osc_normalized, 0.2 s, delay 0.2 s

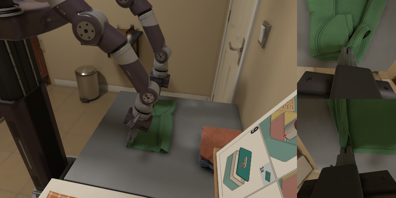R 435 -157 838, -31 -3 -95, 95 -1 -31, 3. L 490 117 867, -11 2 -99, -99 1 11, 2. Base. Camera 618 -762 1424, -16 83 -54, 98 19 1

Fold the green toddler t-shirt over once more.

[0.009, 0.000, -0.012, -0.003, 0.016, 0.000, 0.96, 0.031, -0.006, -0.040, 0.000, 0.000, 0.000, 0.95, 0.000, 0.000, 0.000]
